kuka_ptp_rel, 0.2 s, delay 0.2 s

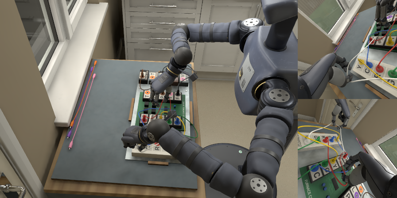R joints 74 21 -74 118 50 -86 56, 452 45 105, 0 0 -100, 83 56 0, 22, tips 15 28 125, 23 65 126, 7 66 125, -10 41 66, -22 39 59. L joints 83 71 -82 109 86 -55 3, 530 283 105, 0 0 -100, -82 57 0, 12, tips 16 -33 123, 23 -59 124, 6 -60 125, -10 -40 61, -21 -40 55. Torso joints 630. Base. Camera 445 889 977, 5 -70 -71, -100 -8 1

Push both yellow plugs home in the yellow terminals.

R: PTP_REL {A1 0.05, A2 -2.12, A3 -0.43, A4 -1.91, A5 -0.66, A6 0.02, A7 0.21}
R: GRIP(22.5)
L: PTP_REL {A1 -0.18, A2 -1.60, A3 -0.07, A4 0.35, A5 -1.69, A6 -0.09, A7 2.34}
L: GRIP(15.8)
L: SET_thumb({thumb_x 0.2, thumb_y 1.6, thumb_z -0.1})
L: SET_index({index_x 0.5, index_y -3.2, index_z 0.0})
L: SET_middle({middle_x 0.0, middle_y -3.0, middle_z 0.0})
L: SET_ring({ring_x 0.1, ring_y 0.2, ring_z 1.4})
L: SET_little({little_x -0.7, little_y -0.5, little_z 1.5})
